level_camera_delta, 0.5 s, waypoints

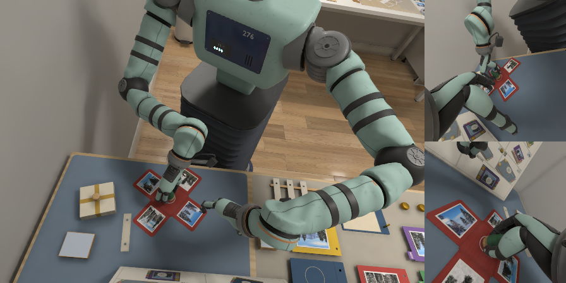R -31 705 317, 0 100 0, -58 0 -82, 21, tips 13 22 104, 17 56 105, 3 56 105. L 107 617 221, 0 100 0, 82 0 -57, 81, tips 13 10 103, 18 -89 104, 3 -89 105. Base. Camera 1528, 10 80 59, 99 -13 0

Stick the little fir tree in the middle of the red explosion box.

R500510500500500500485t501507498i500495499m500499500 L499501499500500500500 B500500499
